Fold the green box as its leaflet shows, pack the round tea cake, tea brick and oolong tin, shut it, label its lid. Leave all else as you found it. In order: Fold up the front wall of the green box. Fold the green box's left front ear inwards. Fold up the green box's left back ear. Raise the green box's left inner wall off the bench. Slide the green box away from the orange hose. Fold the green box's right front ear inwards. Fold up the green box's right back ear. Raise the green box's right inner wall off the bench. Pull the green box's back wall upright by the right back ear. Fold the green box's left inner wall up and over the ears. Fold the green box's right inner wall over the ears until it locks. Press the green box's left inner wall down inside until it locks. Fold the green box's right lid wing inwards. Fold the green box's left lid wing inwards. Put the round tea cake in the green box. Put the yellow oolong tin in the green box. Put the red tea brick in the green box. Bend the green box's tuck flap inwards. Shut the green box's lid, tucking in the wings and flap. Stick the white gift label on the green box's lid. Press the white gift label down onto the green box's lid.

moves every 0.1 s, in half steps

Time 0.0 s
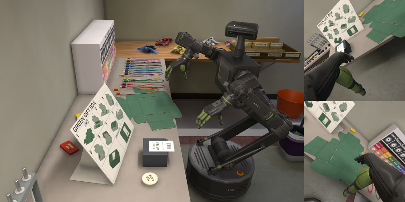C529 R543657600500600500400500490096t515488623i521606624m504606625r487607622l472604602e558617678 L576673500499600501599501510096t515512623i521394624m504394625r487393622l472396602e659670494

R501498503 L501498503
hold
R502502501498500496500
R507510500495502492500
R511516498496502488500e497506501
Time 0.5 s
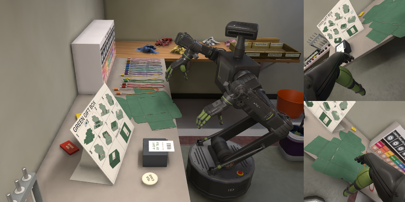C529 R545659599504600499400504491096t515488623i521606624m504606625r487607622l472604602e558618678 L576673500499600501599500510096t515512623i521394624m504394625r487393622l472396602e659670494

R517520496495502482500e498504499
R522524495491504477500e496510502
R529530492488506474500e493516503
R534532491487508468500e493518503
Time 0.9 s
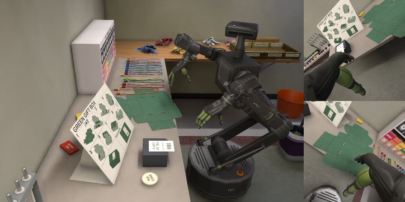C529 R551665597522597491403522494096t515488623i521606624m504606625r487607622l472604602e557621679 L576673500499600501599500510096t515512623i521394624m504394625r487393622l472396602e659670494

R537532490486510463500e492520505
R544532490486512455500e491524506
R551530487485514453500e491528506
R556526483484518447500e491530506
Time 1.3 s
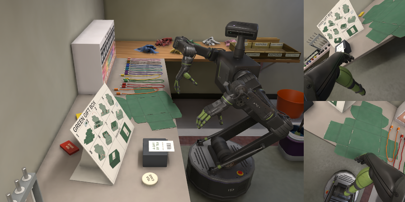C529 R562672593552583477415553499096t515488623i521606624m504606625r487607622l472604602e555626681 L576673500500600501599500510096t515512623i521394624m504394625r487393622l472396602e659670494

R557518482484522443500e492530509
R557510482485526438500e492534509
R556502479486532432500e491540514
R553492477488534429500e493540512
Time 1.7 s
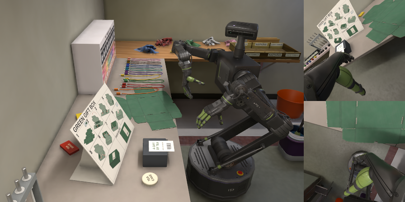C529 R576672588577546455452587507096t515488623i521606624m504606625r487607622l472604602e553634684 L576672500499600501599500510096t515512623i521394624m504394625r487393622l472396602e659670494

R544484476492538424500e494540513
R532476473494542420500e495542511
R518468471497544415500e496546517
R507462471500544410500e498548518
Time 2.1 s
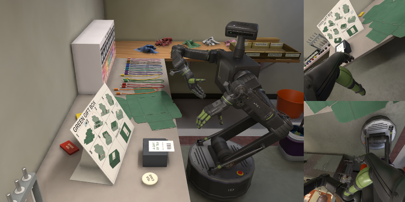C529 R582664580571496429516598510096t515488623i521606624m504606625r487607622l472604602e552643687 L576673500499600501599500510096t515512623i521394624m504394625r487393622l472396602e659670494

R493450470498544409500e500546514
R481434467495542411500e501546513 Le502502501
R469422471492538412500e502546508
R454424476492536412500e503544507
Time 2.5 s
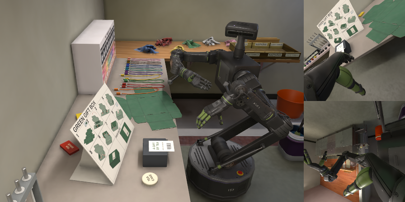C529 R576648572528458414576565493096t515488623i521606624m504606625r487607622l472604602e552653690 L576673500500600501599500510096t515512623i521394624m504394625r487393622l472396602e659670494

R439434480496536410500e504542505
R425450488501534406500e506544509
R416470494503530405500e508546510
R411492498508528405500e509546508
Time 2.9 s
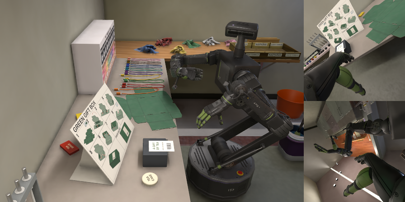C529 R556639568474461412596501472096t515488623i521606624m504606625r487607622l472604602e554662692 L576673500499600501599500510096t515512623i521394624m504394625r487393622l472396602e659670494

R401508499513532409500e508540505
R383508497516540427500e504522498
R372500500519548455500e498500489
R373492507523552475500e494484484
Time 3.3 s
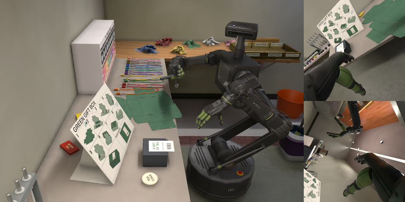C529 R528642568436494424573465441096t515488623i521606624m504606625r487607622l472604602e554666692 L576673500499600501599500510096t515512623i521394624m504394625r487393622l472396602e659670494

R382492515526550478500e494486480
R394496525527544477500e494484480
R411502531528538478500e494482480
R426504538528534478500e496486481
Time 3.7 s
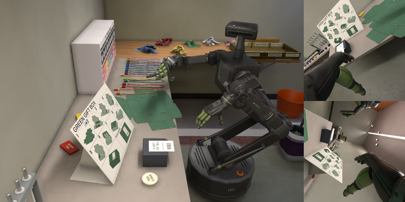C529 R505644574416521450543470415096t515488623i521606624m504606625r487607622l472604602e553662689 L576673500499600501599500510096t515512623i521394624m504394625r487393622l472396602e659670494

R438508541529530473500e495484478
R455512540527524472500e496484481
R470514543527520472500e496482483
R482516543525516471500e496482483
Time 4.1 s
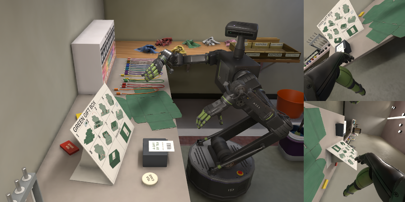C529 R496648583417548472523482404096t515488623i521606624m504606625r487607622l472604602e552658685 L576672500499600501599500510096t515512623i521394624m504394625r487393622l472396602e659670494

R488522545523514467500e497484486
R495538549520512458500e498492489
R503554554516514449500e500504496
R510566556511516441500
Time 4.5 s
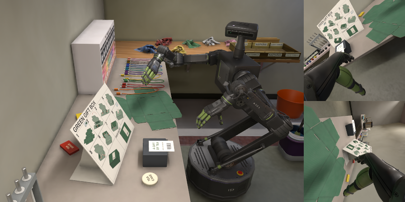C529 R496660595437577488508491401096t515488623i521606624m504606625r487607622l472604602e552657683 L576672500499600501599500510096t515512623i521394624m504394625r487393622l472396602e659670494

R515568555508516439500
R522558552505514444500
R527548548504512448500
R526538540506508454500
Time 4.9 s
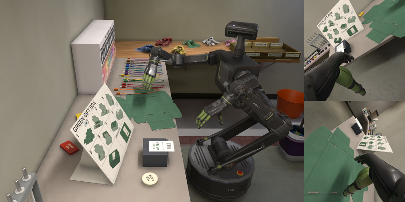C529 R502674606473596497495495400096t515488623i521606624m504606625r487607622l472604602e552660685 L576673500500600501599500510096t515512623i521394624m504394625r487393622l472396602e659670494

R526528533504506460500
R522520528503506469500
R518514523503504476500
R515510517502502482500
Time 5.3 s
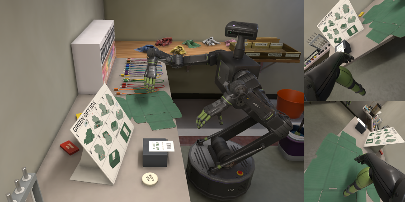C529 R506678611494600499491499400096t515488623i521606624m504606625r487607622l472604602e553661686 L576673500500600501599500510096t515512623i521394624m504394625r487393622l472396602e659670494

R511506512500502488500
R506502506502502494500
R502498504
hold
hold
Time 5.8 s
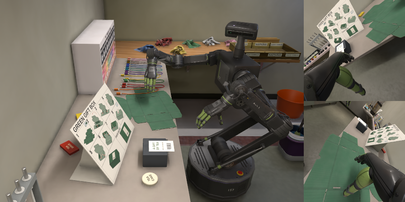C529 R508679612500600500490500400096t515488623i521606624m504606625r487607622l472604602e553662687 L576673500500600501599500510096t515512623i521394624m504394625r487393622l472396602e659670494

hold
hold
hold
R502496504
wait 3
B503500503
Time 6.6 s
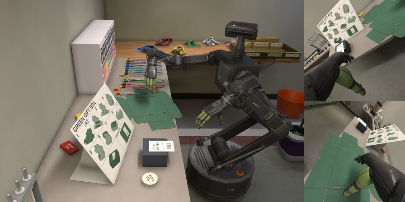C529 R508679613500600500490500400096t515488623i521606624m504606625r487607622l472604602e553661687 L576673500500600501599500510096t515512623i521394624m504394625r487393622l472396602e659670494

R502498501 B513500513
B525501526
B531502532
R491504499 B527501526
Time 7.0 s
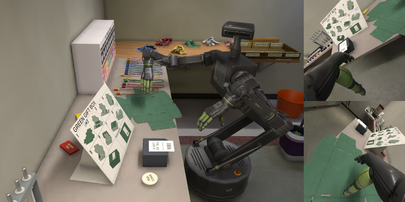C529 R500679602500600500497500400096t515488623i521606624m504606625r487607622l472604602e540661679 L575673494499600501599501517096t515512623i521394624m504394625r487393622l472396602e659670494

L500498500 B513500512
hold
hold
hold
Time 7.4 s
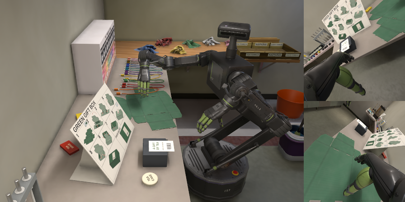C529 R498678599499600500499500400096t515488623i521606624m504606625r487607622l472604602e535661677 L575672492499600501598501519096t515512623i521394624m504394625r487393622l472396602e659671494

hold
hold
hold
hold
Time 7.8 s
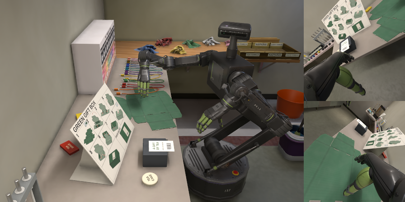C529 R497679598500600500499500400096t515488623i521606624m504606625r487607622l472604602e535661676 L574673492500600501598500519096t515512623i521394624m504394625r487393622l472396602e658670494

hold
hold
hold
hold
L500500504
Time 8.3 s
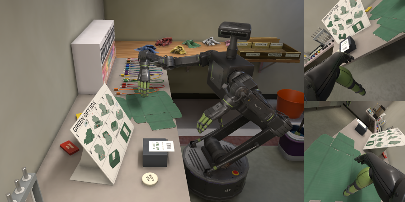C529 R497679598500600500499500400096t515488623i521606624m504606625r487607622l472604602e535661676 L575673492499600501598500519096t515512623i521394624m504394625r487393622l472396602e658670494

L498502506502498501500
L497504508504496500500e494510501
L494504510506496502500e490514501
L493506512506494502500e492516502
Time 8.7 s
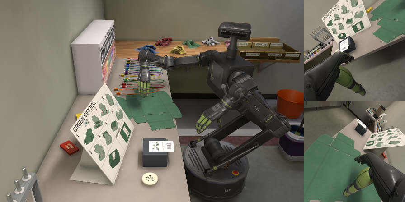C529 R497679599500600500499500400096t515488623i521606624m504606625r487607622l472604602e535661676 L573674494499600504598500522096t515512623i521394624m504394625r487393622l472396602e657672494

L490508515507494500500e487516501
L488510519509494501500e485520502
L484510521511494502500e482522503
L482510524511492502500e477522502
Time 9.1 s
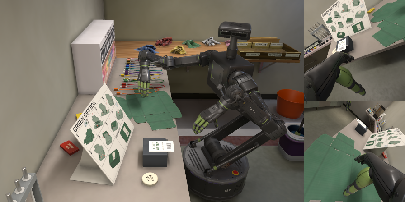C529 R497679599500600500499500400096t515488623i521606624m504606625r487607622l472604602e535661676 L570677498498599512596499527096t515512623i521394624m504394625r487393622l472396602e654676495

L480508528511492502500e473520502
L476510534512494503500e472526503
L471508538512494503500e465526504
L469506542512496503500e459526505
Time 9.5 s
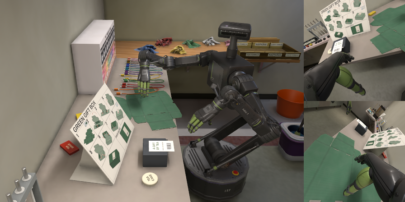C529 R497679599500600500499500400096t515488623i521606624m504606625r487607622l472604602e535661676 L564679506495598520595498532096t515512623i521394624m504394625r487393622l472396602e647681495

L467504548512496503500e457522504
L464500553511496502500e453518503
L464494557511498502500e447516505
L461490561510498504500e445512505
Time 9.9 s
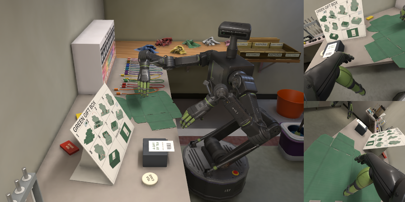C529 R497679599500600500499500400096t515488623i521606624m504606625r487607622l472604602e535661676 L556679517493596529594496533096t515512623i521394624m504394625r487393622l472396602e636684496

L461488565508498505500e439508506
L462484568507500504500e437504505
L465482575508504503500e434498508
L468484584506506502500e433492509
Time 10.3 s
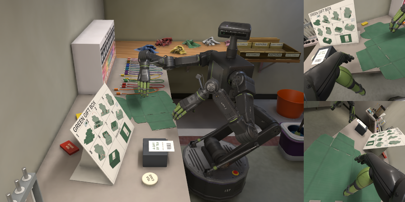C529 R497679599500600500499500400096t515488623i521606624m504606625r487607622l472604602e535661676 L547677533492594534595496532096t515512623i521394624m504394625r487393622l472396602e622685497

L472484589504508500500e431486508
L478484588500510500500e433478509
L483484586498510499500e434472510
L488482582497508501500e439466511
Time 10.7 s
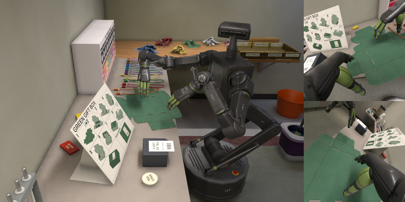C529 R497679599500600500499500400096t515488623i521606624m504606625r487607622l472604602e535661676 L542674552495594534597496525096t515512623i521394624m504394625r487393622l472396602e607680499

L493484578494506501500e440460512
L497486572490506501500e442456513
L499488566487506501500e445450515
L501488558487504501500e451450514
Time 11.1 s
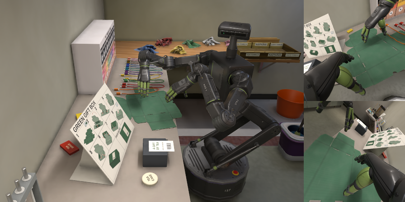C529 R497679599500600500499500400096t515488623i521606624m504606625r487607622l472604602e535661676 L541671567496596527598498522096t515512623i521394624m504394625r487393622l472396602e593670502

L504492550487502501500e458446514
L505494544486502503500e464444515
L506494535485500505500e471448512
L506496528485498505500e475448513
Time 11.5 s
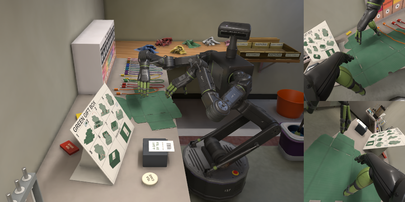C529 R497679599500600500499500400096t515488623i521606624m504606625r487607622l472604602e535661676 L541671575494599516598503521096t515512623i521394624m504394625r487393622l472396602e585658505

L505498522485498505500e480446513
Re500500500 L505498515485498505500e483450513
L505498510487496506500e488456511
L505498508488496504500e490458512
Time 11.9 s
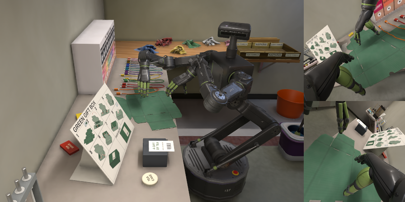C529 R497679599500600500499500400096t515488623i521606624m504606625r487607622l472604602e535661676 L542671578490599505597509523096t515512623i521394624m504394625r487393622l472396602e581647508

L504496505488498504500e492466509
L503498502491498504500e496474507
L502498501493496503500
L502498501493498503500e497482505
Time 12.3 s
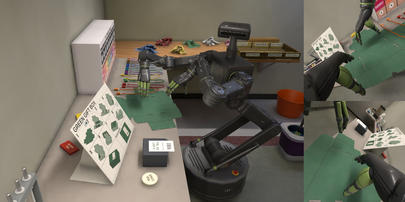C529 R497679599500600500499500400096t515488623i521606624m504606625r487607622l472604602e535661676 L542671578487599498596513525096t515512623i521394624m504394625r487393622l472396602e580641510

L502496501496498502500
hold
hold
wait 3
L503496502
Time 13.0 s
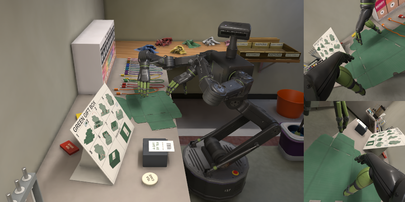C529 R497679599500600500499500400096t515488623i521606624m504606625r487607622l472604602e535661676 L542670578487599497596514525096t515512623i521394624m504394625r487393622l472396602e579639511

hold
hold
R499522528t500502501i500498501m500498500r500498500l500498501 L502526523497500508500t500498501i500502501m500502500r500502500l500502501e488484516
R497548550500496500500t500512501i500488501m500488500r500488500l500491505 L505554544496502514500t500489501i500512501m500512500r500512500l500509505e471478538
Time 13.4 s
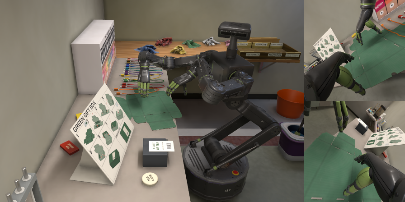C529 R497682602500600501499501400096t515489623i521604625m504605625r487605622l472603603e536663678 L542675581483598496595518525096t515511623i521396625m504395625r487394622l472397603e578637512

R497568543498490499500t500511501 L506564554495502516500t500489501r500512500e459480554
R500570519498484499500t500506500i500495500m500489500r500489500 L506558546496500514500t500487500i500512500m500512500r500512500e458482559
R500544504500488500500t500505500i500497500l501496502 L504534524497500508500t500492500l501507503e475490539
R503514499t500505500m500499500 L503510507t500491501i500504501r500507500l501506502e493496512
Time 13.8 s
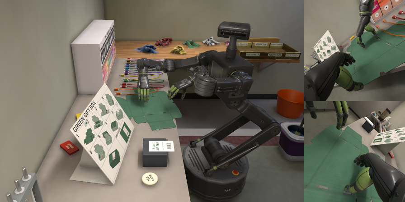C529 R496694606500600500508500400078t515500624i521594626m504593625r488593622l472594607e538670683 L542685589475597493594526524072t515496624i521410625m504408625r488408622l472407608e570633523

R504498498t500511501i500493501m500499500 Lt500495500i500504500m500504500r500504500l500504501
Rt500503500i500499500m500499500 Li500501500m500501500r500504500l500503501
Rt500498500 Lt500488499i500506500m500503500
R502500501 L502502501499500502500t499500500i500499500m500501500
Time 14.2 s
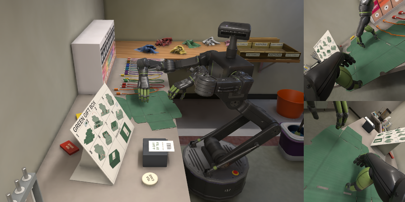C529 R496694606500600500508500400073t515504625i521592626m504592625r488592622l473594608e538670683 L543685588475597493594526524060t515488624i521414626m504411625r488413622l472411609e571633523

R503514499 L502528501500500504500t500491500i500505500m500504500e495498508
R503530499t500496500i500502500m500502500r500502500l500502499 L503554499498500506500t500506500i500499500m500502500e488508516
R503532499t500497500 L503558499497500512500e481522523
R501524498m500502500r500502500 L504550500495500518500e475520532
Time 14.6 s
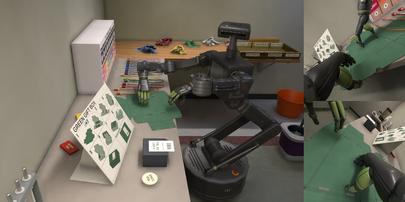C529 R497699606500600499508499400078t515499624i521594626m504592625r488594622l473595607e538673683 L542696588468594491591533523062t515491624i521414626m504413625r488413622l472411609e568635526

R503520499 L508542503494500520500e472512544
R502526501m500503501 L508538503495500518500e474518545
R501528503 L504524500497500512500
Rm500504501
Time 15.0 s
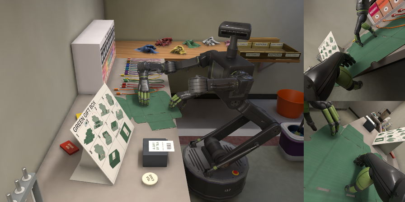C529 R497700605499600498508498400078t515499624i521593626m504592625r488594622l472595607e539673683 L543702589457590488587544522063t515492624i521414626m504413625r488413622l472412609e563639535

Ri500501499m500505501 L498500499
Rm500506501
Ri500502499
Rt501501500i500501500m499507501
Rm499507502 L498500499
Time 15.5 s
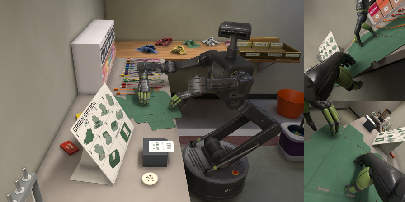C529 R497700605499600499508499400079t515499624i521595625m504592624r488594622l472595607e539673683 L543702589457590488587544522063t515492624i521414626m504413625r488413622l472412609e563639535

Rm499508502 L497502498
Rm499508502
Rt501501500m499509502
hold
Rm499510502
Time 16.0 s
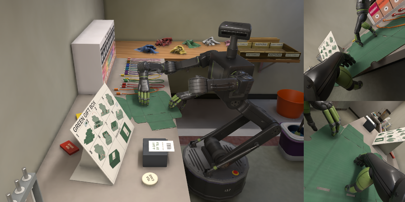C529 R497700606499600498508498400079t515499624i521595625m504592625r488594622l472595607e539674683 L543702588457590488587544522063t515492624i521414626m504413625r488413622l472412609e563639534

Rt501501501 L492500497
Rm499510502 L478500493
Rm499511502 L468494491
Rm499511501 L470482491
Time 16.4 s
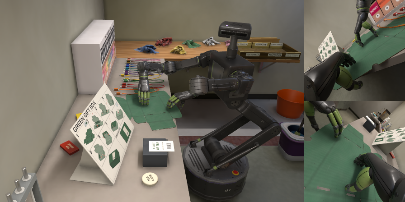C529 R497699606499600498508498400078t515500625i521595625m504592625r488594622l472595607e539674683 L539702587458590488587544522063t515492624i521414626m504413625r488413622l472412609e564638532

L475468494e514468485
Rm499512501 L477454495502500497500e521458478
Rt501500500 L474448493502500494500e526456474
Rm499513501 L466448490504498490500t500492501
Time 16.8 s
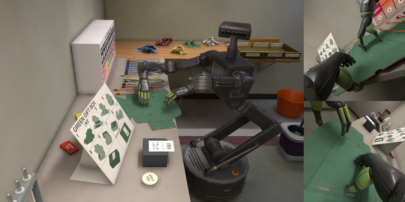C529 R497699606499600498508498400078t515500625i521595625m504593626r488594622l472595607e539674683 L535693586460591489588541522070t515499624i521414626m504413625r488413622l472412609e568630527

Rm499513500 L457454489504498486500t500491501
L449462487504500486500t500489501
Rm499513500 L441472484504500486500t501488501
Rt501499499 L437484484505500484500t501488501e517490485
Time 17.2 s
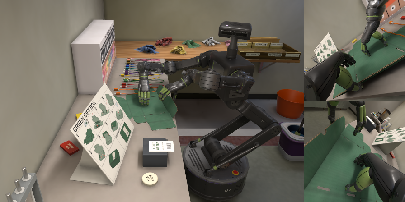C529 R497700606499600498508498400080t515500625i521595625m504596625r488594622l472595607e539674683 L526685584470595492592531524068t514497624i521414626m504413625r488413622l472412609e574625521

L435498483505500484500t501488500
L436512481504500486500
L441526484503498488500t502490500
Rm499509500 L448536486501498491500
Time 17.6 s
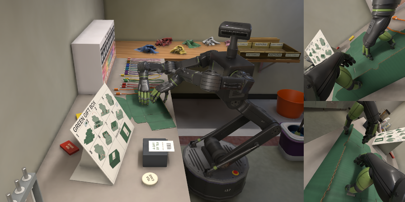C529 R497700606499600498508498400080t515500624i521595625m504596625r488594622l472595607e539674683 L514687581481598495595520525063t514492624i521414626m504413625r488413622l472412609e574627520

Rt502499501m499509501 L460538489500500496500t502492500
L480528494
L493524496t502491500
Rm500508500 L493530496t503490500e496508502
